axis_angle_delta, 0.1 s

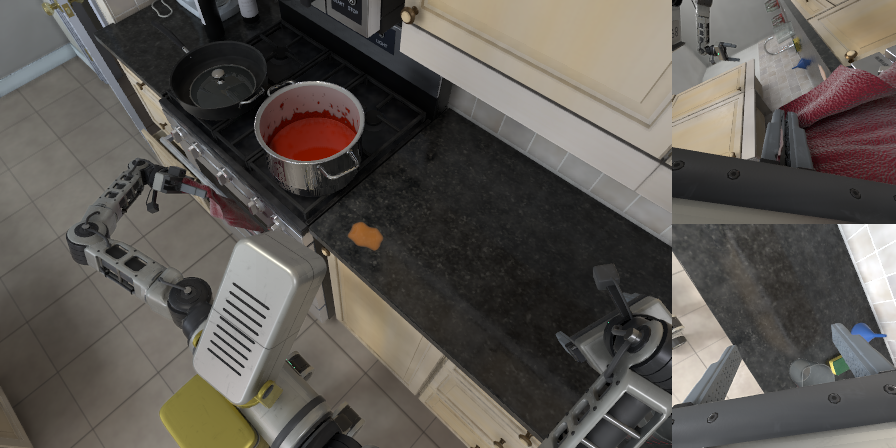R 471 -371 1330, 45 20 -87, 87 -29 39, 99. L 258 495 1035, 37 -93 1, 55 21 -80, 2. Camera 68 -254 1996, 33 38 -86, 70 -71 -5

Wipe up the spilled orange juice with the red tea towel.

right position: 0.0 0.0 0.0
left position: 0.0 0.0 0.0; rotation: -0.34 0.94 0.05 0.1; gripper: 0.0
